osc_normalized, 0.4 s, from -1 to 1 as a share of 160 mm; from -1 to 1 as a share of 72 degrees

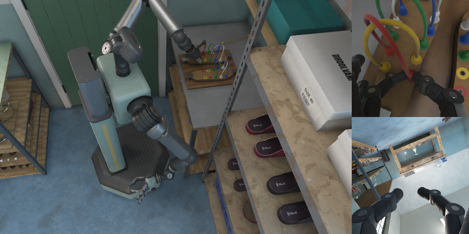R -79 -311 411, -99 9 -7, -11 -95 30, 22, tips 0 -21 145, 23 103 129, 0 19 147, -23 103 129. L 567 134 839, 57 10 -82, 0 -99 -13, 5, tips 0 11 143, 23 -78 145, 0 -11 146, -23 -77 145. Base. Camera -141 -899 2089, 26 47 -84, 90 -42 4

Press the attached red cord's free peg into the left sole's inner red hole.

[0.000, 0.000, 0.000, 0.000, 0.000, 0.000, 0.65, 0.000, 0.000, 0.000, 0.000, 0.000, 0.000, 0.000, 0.000, 0.000, 0.000, 0.000, 0.000, 0.004, 0.005, 0.019, 0.000, -0.005, 0.000, 1.00, 0.000, 0.005, 0.007, 0.000, 0.000, 0.000, 0.000, 0.000, 0.000, 0.000, 0.000, 0.000, 0.000, 0.000, 0.000]
